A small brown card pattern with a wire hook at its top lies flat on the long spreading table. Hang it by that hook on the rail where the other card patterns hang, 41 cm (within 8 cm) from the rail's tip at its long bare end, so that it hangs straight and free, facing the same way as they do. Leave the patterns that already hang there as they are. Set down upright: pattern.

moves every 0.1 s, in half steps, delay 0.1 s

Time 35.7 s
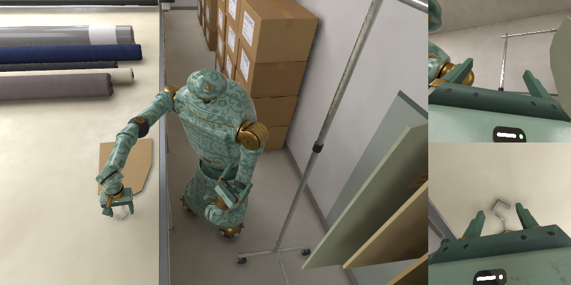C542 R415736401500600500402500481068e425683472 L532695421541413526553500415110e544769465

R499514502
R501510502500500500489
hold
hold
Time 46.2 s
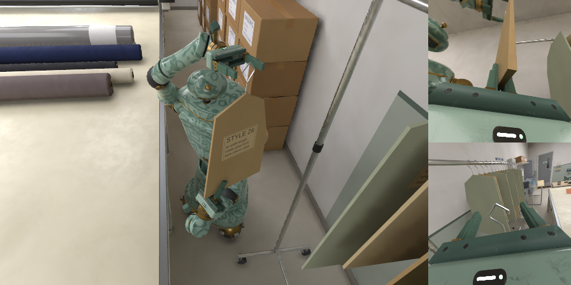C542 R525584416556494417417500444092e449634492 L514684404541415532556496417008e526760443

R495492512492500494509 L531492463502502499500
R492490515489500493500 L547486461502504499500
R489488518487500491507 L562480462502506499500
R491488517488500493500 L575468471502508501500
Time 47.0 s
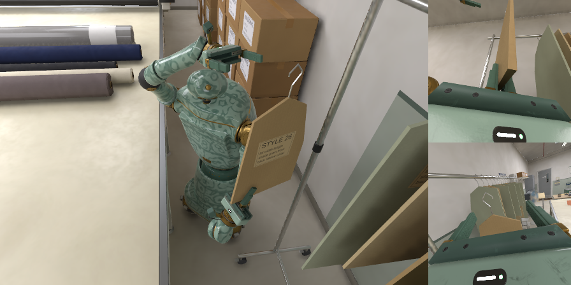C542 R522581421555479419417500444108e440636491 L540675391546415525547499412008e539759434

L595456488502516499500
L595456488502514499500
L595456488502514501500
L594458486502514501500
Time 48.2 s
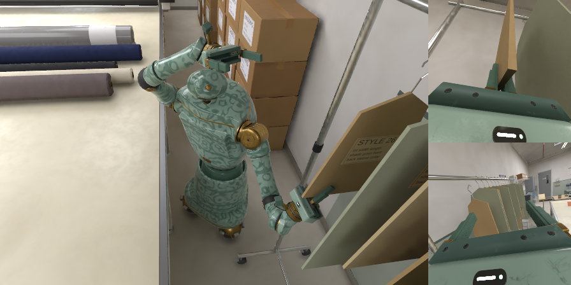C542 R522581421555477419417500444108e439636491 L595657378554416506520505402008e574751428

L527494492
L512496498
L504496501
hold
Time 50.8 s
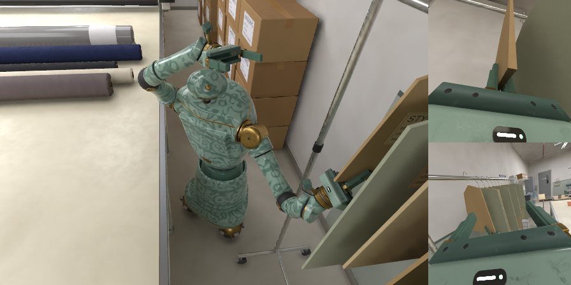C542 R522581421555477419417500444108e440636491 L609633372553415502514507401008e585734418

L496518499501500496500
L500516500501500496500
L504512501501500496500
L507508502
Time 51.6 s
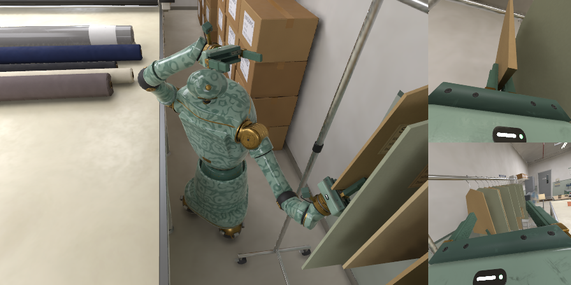C542 R522581421555477419417500444108e439636491 L609640372550413501514507401008e587738422

hold
hold
L501500502500500500514
L501502502
hold
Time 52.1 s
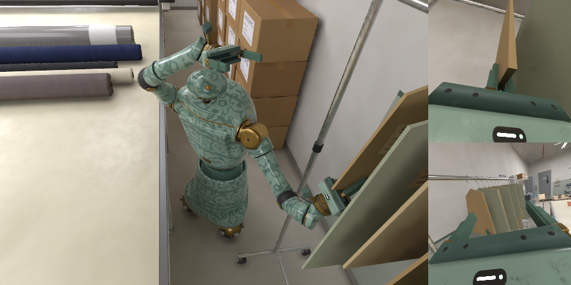C542 R522581421555477419417500444108e439636491 L609640372550413501514507401012e587738422

hold
L501498502500500500522
hold
hold
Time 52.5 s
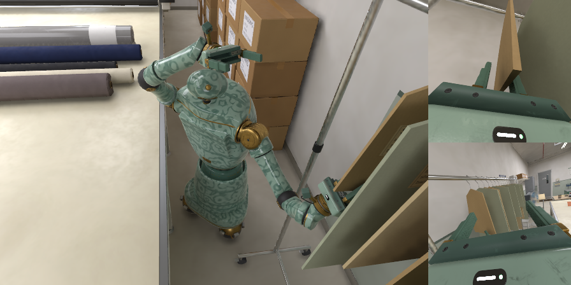C542 R522581421555477419417500444108e439636491 L609640372550413501514507401044e587738423

hold
L501498502500500500522
hold
hold
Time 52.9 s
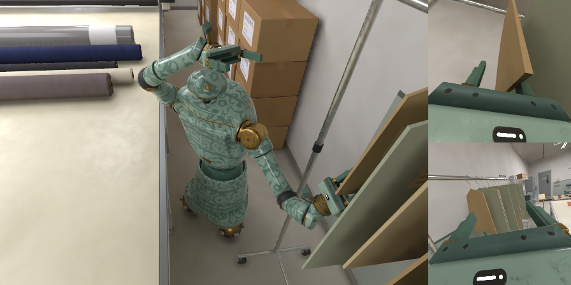C542 R522581421555477419417500444108e439636491 L609640372550413501514507401066e587738423

hold
L501500502500500500522
hold
hold
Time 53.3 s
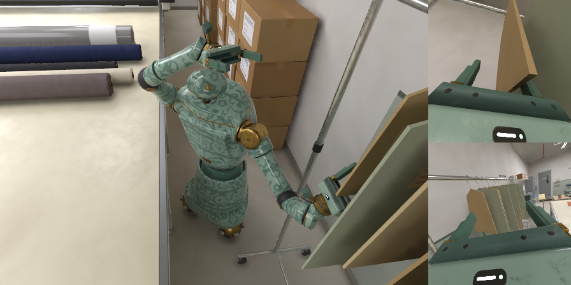C542 R522581421555477419417500444108e439636491 L610640372550413501514507401088e587738423

hold
L500498500500500500522
hold
hold
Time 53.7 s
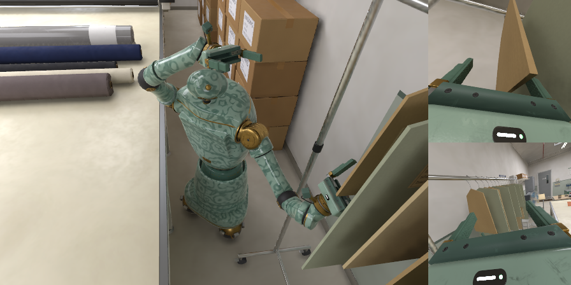C542 R522581421555477419417500444108e439636491 L610640372550413501514507401110e587738423

hold
L497504503
L492512502
L485526500
L477542501
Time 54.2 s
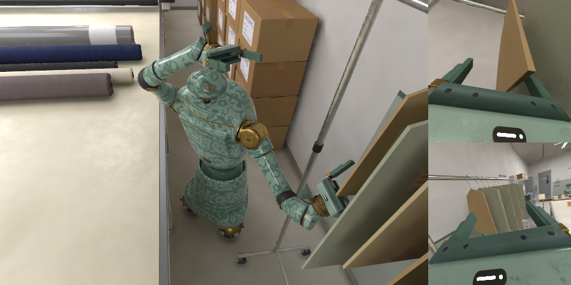C542 R522581421555477419417500444108e439636491 L608642372550413501514507401110e587739423

L467554502
L460562506
L455564516
L452560529
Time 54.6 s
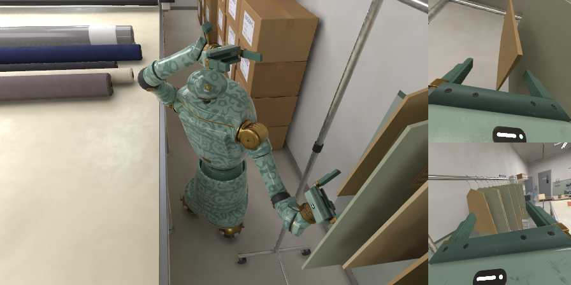C542 R522581421555477419417500444108e439636491 L601654373550413500514508401110e583746427

L450552541
L451544546
L458534542
L472524532
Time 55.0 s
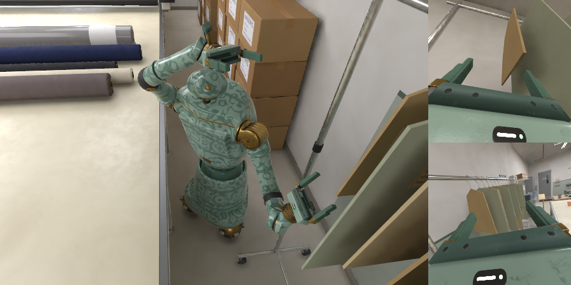C542 R522581421555477419417500444108e440636491 L591665381550413500514508401110e577755436

L483512520
L492504509498500499500
hold
hold
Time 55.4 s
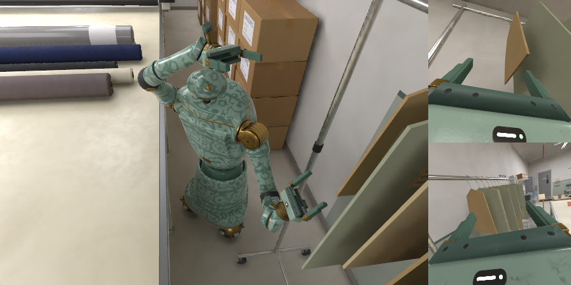C542 R522581421555477419417500444108e440636491 L587668384549413501514507401110e575758440

L502498501
hold
hold
hold
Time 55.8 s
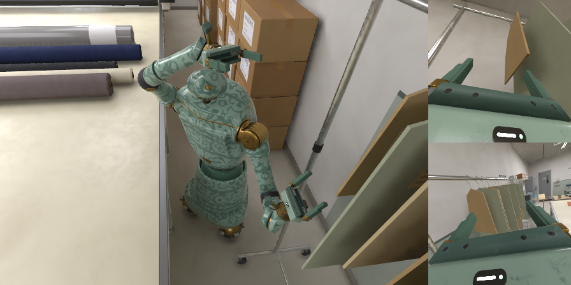C542 R522581421555477419417500444108e439636491 L588668384549413501514507401110e575758440

hold
hold
hold
hold
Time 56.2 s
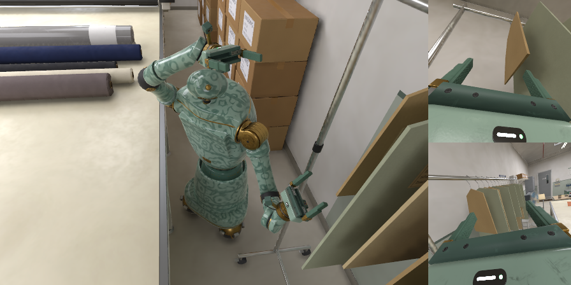C542 R522581421555477419417500444108e439636491 L588668384549413501514507401110e575758440

hold
hold
hold
hold
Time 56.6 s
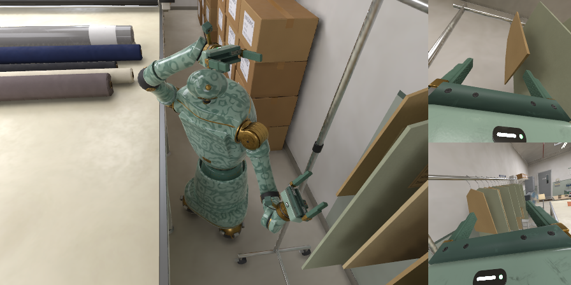C542 R522581421555477419417500444108e439636491 L588668384549413501514507401110e575758440

done
